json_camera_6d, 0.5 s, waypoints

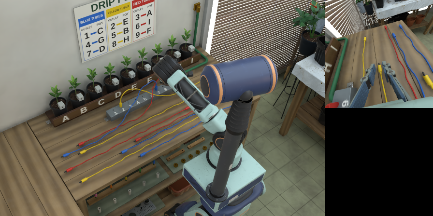R 175 -97 2049, 54 17 82, 61 60 -52, 25. Base. Camera 1486, 4 -68 -73
{"arm": {"position": [0.175, -0.097, 2.049], "rotation": [0.586, -0.780, -0.218, 0.606, 0.601, -0.522], "gripper": 0.025}, "base": [0.000, 0.000, 0.000]}

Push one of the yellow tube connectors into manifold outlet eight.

{"arm": {"position": [0.170, -0.076, 2.074], "rotation": [0.597, -0.771, -0.223, 0.585, 0.608, -0.537], "gripper": 0.025}, "base": [0.000, 0.000, 0.000]}
